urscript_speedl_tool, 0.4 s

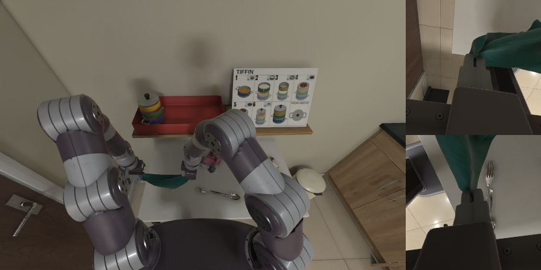R -57 688 342, -10 99 1, 10 0 99, 3. L -311 688 338, 0 100 -1, 100 0 0, 2. Base. Head 0 48. Camera 949, 0 74 67, 100 0 0

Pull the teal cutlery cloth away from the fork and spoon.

speedl(in_tool([-0.003, -0.002, -0.001, 0.00, 0.00, 0.00]), a=5) # right
rq_move(255) # right
speedl(in_tool([0.000, 0.000, 0.000, 0.00, 0.00, 0.00]), a=5) # left
rq_move(255) # left
set_base([0.000, 0.000, 0.000])
set_head([0.00, 0.00])
